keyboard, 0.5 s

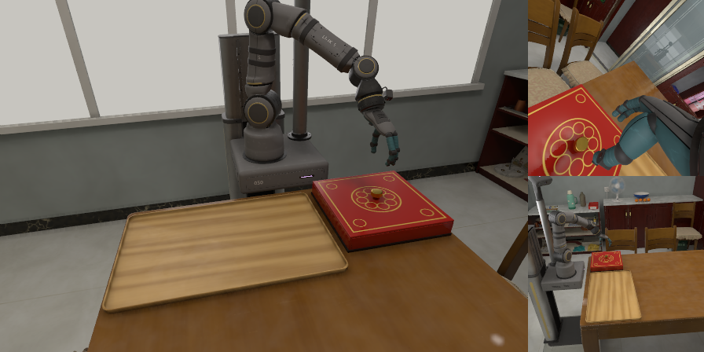R 287 357 747, 1 100 0, 26 0 -97, 61, tips 13 2 104, 20 76 105, 6 77 105. Base. Camera 1324, -2 48 88, 100 4 0

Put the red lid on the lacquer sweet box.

-
